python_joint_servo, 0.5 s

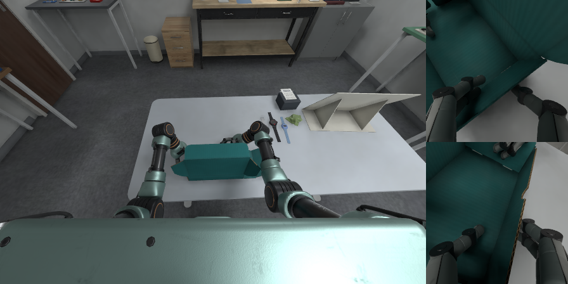R joints 22 -2 63 39 -90 -31, 516 -70 27, -6 65 -75, 87 40 28, 43, tips 0 -30 145, 12 30 147, -12 31 147. L joints 13 -4 85 22 -112 -31, 429 120 46, -25 -40 -88, -80 60 -5, 45, tips 0 31 144, 12 -27 146, -12 -34 146. Torso joints 743. Base. Head 0 57. Camera 118 0 741, 54 0 -84, 0 -100 0
right.servo_j([0.391, -0.031, 1.102, 0.685, -1.566, -0.549])
right.gripper.move(0.043)
right.move_thumb(0.000, -0.030, 0.145)
right.move_index(0.012, 0.030, 0.147)
right.move_middle(-0.012, 0.031, 0.147)
left.servo_j([0.229, -0.067, 1.482, 0.377, -1.948, -0.537])
left.gripper.move(0.045)
left.move_thumb(0.000, 0.031, 0.144)
left.move_index(0.012, -0.027, 0.146)
left.move_middle(-0.012, -0.034, 0.146)
torso.move(0.743)
base.move(0.000, 0.000, 0.000)
head.move(-0.001, 1.001)

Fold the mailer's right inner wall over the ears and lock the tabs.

right.servo_j([0.376, -0.035, 1.081, 0.688, -1.528, -0.576])
right.gripper.move(0.056)
right.move_thumb(0.000, -0.043, 0.148)
right.move_index(0.012, 0.028, 0.147)
right.move_middle(-0.012, 0.031, 0.146)
left.servo_j([0.224, -0.069, 1.478, 0.381, -1.932, -0.522])
left.gripper.move(0.053)
left.move_thumb(0.000, 0.035, 0.145)
left.move_index(0.012, -0.032, 0.146)
left.move_middle(-0.012, -0.036, 0.146)
torso.move(0.742)
